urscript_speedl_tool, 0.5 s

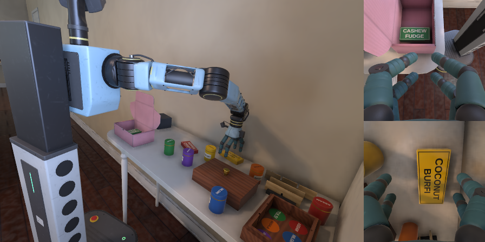R 289 405 803, 0 100 -1, 81 0 59, 99, tips 19 -58 131, 19 57 131, -19 57 131, -19 -58 131. L -400 290 1072, 45 77 -46, -71 0 -70, 20, tips 19 18 131, 19 -18 131, -19 -18 131, -19 18 131. Base. Camera 1217, 3 32 95, 100 -10 0

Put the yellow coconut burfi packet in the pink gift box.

speedl(in_tool([0.000, -0.001, 0.044, 0.00, 0.00, 0.00]), a=5) # right
rq_move(29) # right
set_thumb([0.000, 0.000, 0.000]) # right
set_index([0.000, 0.000, 0.000]) # right
set_middle([0.000, 0.000, 0.000]) # right
set_ring([0.000, 0.000, 0.000]) # right
speedl(in_tool([0.000, 0.000, 0.001, 0.00, 0.00, 0.00]), a=5) # left
rq_move(209) # left
set_thumb([0.000, 0.000, 0.000]) # left
set_index([0.000, 0.000, 0.000]) # left
set_middle([0.000, 0.000, 0.000]) # left
set_ring([0.000, 0.000, 0.000]) # left
set_base([0.000, 0.000, 0.000])
